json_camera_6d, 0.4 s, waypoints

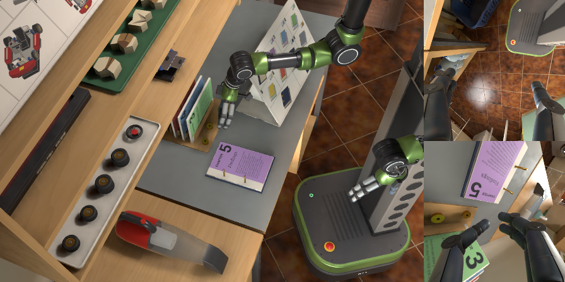R 35 -63 1651, -22 93 28, 21 33 -92, 14, tips 0 -16 146, 12 15 146, -12 15 147. L 516 167 1480, -20 59 78, 95 -7 29, 126, tips 0 75 145, 12 -74 147, -12 -74 147. Base. Camera 1485, -8 -54 -84
{"right": {"position": [0.035, -0.063, 1.651], "rotation": [0.953, 0.147, 0.266, 0.207, 0.327, -0.922], "gripper": 0.014, "thumb": [0.000, -0.016, 0.146], "index": [0.012, 0.015, 0.146], "middle": [-0.012, 0.015, 0.147]}, "left": {"position": [0.516, 0.167, 1.480], "rotation": [-0.224, -0.806, 0.548, 0.955, -0.068, 0.290], "gripper": 0.126, "thumb": [0.000, 0.075, 0.145], "index": [0.012, -0.074, 0.147], "middle": [-0.012, -0.074, 0.147]}, "base": [0.000, 0.000, 0.000]}

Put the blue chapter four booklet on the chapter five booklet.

{"right": {"position": [-0.009, -0.147, 1.650], "rotation": [0.719, -0.174, 0.673, 0.689, 0.313, -0.654], "gripper": 0.014, "thumb": [0.000, -0.016, 0.146], "index": [0.012, 0.015, 0.146], "middle": [-0.012, 0.015, 0.147]}, "left": {"position": [0.515, 0.167, 1.480], "rotation": [-0.224, -0.806, 0.548, 0.955, -0.068, 0.290], "gripper": 0.126, "thumb": [0.000, 0.075, 0.145], "index": [0.012, -0.074, 0.147], "middle": [-0.012, -0.074, 0.147]}, "base": [0.000, 0.000, 0.000]}
